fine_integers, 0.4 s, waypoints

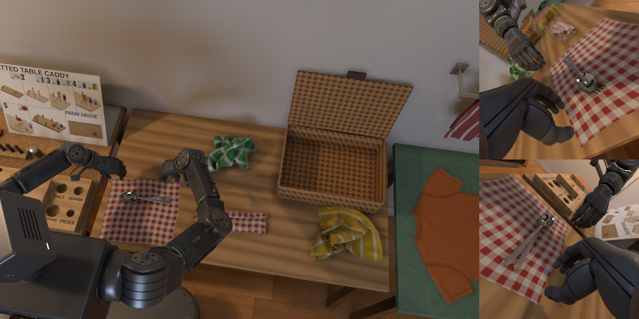R 510 -95 57, 0 0 -100, -2 100 0, 29, tips 12 19 105, 18 60 105, 3 61 105, -10 61 102, -23 62 92. L 488 114 57, 0 0 -100, -14 99 0, 30, tips 13 -18 104, 18 -60 105, 4 -61 105, -11 -61 102, -23 -63 91. Base. Camera -51 -435 1420, 45 6 -89, 15 -99 1
50992,-9514,5690,-343,31408,-50,2949,1221,1853,10450,1768,6038,10519,310,6087,10512,-1011,6063,10236,-2276,6223,9181,48824,11371,5690,-2272,31324,-77,2963,1274,-1828,10438,1774,-6039,10526,359,-6061,10518,-1090,-6069,10249,-2288,-6286,9138,0,0,0

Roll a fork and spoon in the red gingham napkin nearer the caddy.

50994,-9537,1099,-333,31412,-53,2951,1232,1850,10452,1766,6018,10516,312,6093,10508,-1009,6068,10232,-2283,6237,9182,48975,11270,1120,-2277,31323,-78,2974,1285,-1804,10440,1770,-6015,10524,361,-6067,10515,-1087,-6075,10246,-2288,-6302,9138,-7,-10,0
